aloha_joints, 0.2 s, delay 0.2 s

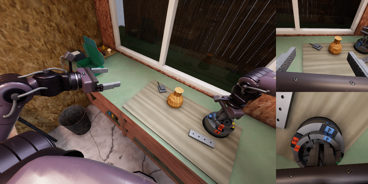R joints 110 33 -134 77 -61 23 -155, 572 -280 101, -1 0 -100, 95 31 -1, 8. L joints -33 45 62 144 -59 9 -99, 420 271 337, 79 -53 -31, -55 -84 4, 110. Torso joints 762. Base. Camera 128 30 633, 63 25 -74, 37 -93 0
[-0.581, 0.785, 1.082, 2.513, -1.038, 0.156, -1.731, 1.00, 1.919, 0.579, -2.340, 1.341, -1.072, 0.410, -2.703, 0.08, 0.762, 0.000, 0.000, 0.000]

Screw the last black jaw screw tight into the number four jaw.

[-0.580, 0.788, 1.081, 2.512, -1.038, 0.155, -1.729, 1.00, 1.851, 0.614, -2.215, 1.311, -1.162, 0.344, -2.425, 0.00, 0.762, 0.000, 0.000, 0.000]
